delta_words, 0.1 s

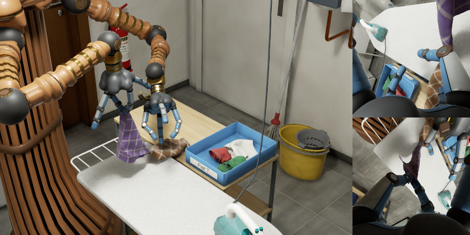R -217 920 1591, 9 99 11, 78 0 -63, 0, tips 0 -7 177, 146 0 157, 1 10 178, -146 0 157. L -73 1085 1661, 12 64 -76, -99 0 -16, 50, tips 0 35 179, 139 0 161, 0 -35 179, -139 0 161. Base. Camera 2124, -1 52 86, 100 2 0

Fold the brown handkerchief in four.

Rt500504498i500500500m500491495r500500500 L left 1 down 1 open 1t500500500i501500499m500500500r499500499 B500500500
